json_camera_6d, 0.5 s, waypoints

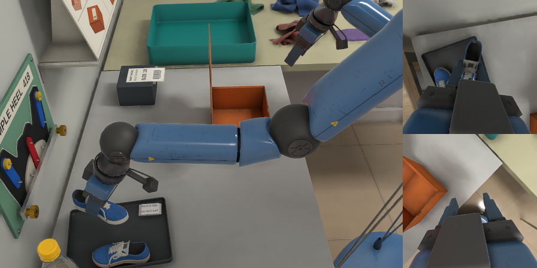R 276 -230 1295, -31 53 79, 58 -54 60, 60. L -228 151 973, -35 61 71, 34 -62 70, 34. Base. Camera 826, -3 -76 -65
{"right": {"position": [0.276, -0.230, 1.295], "rotation": [-0.750, -0.646, 0.143, 0.584, -0.544, 0.602], "gripper": 0.060}, "left": {"position": [-0.228, 0.151, 0.973], "rotation": [-0.871, -0.491, -0.014, 0.340, -0.624, 0.703], "gripper": 0.034}, "base": [0.000, 0.000, 0.000]}

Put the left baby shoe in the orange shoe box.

{"right": {"position": [0.276, -0.230, 1.295], "rotation": [-0.749, -0.647, 0.143, 0.584, -0.544, 0.602], "gripper": 0.060}, "left": {"position": [-0.192, 0.120, 0.957], "rotation": [-0.885, -0.464, -0.043, 0.297, -0.633, 0.715], "gripper": 0.030}, "base": [0.000, 0.000, 0.000]}
